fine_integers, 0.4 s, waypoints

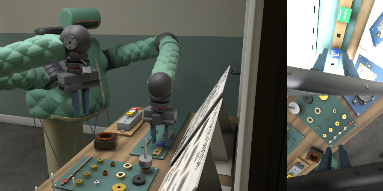R 658 -622 198, 0 0 -100, -29 -96 0, 18. L 789 -374 31, 0 0 -100, 98 18 0, 37. Camera 1260 -1221 491, -51 81 -29, 85 53 -1
65788,-62188,19760,31056,-4620,-22,1829,78926,-37431,3093,-20054,-24173,13,3687

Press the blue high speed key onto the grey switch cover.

65829,-62165,19748,31053,-4620,-25,1829,78899,-37341,2355,-19894,-24301,13,1187
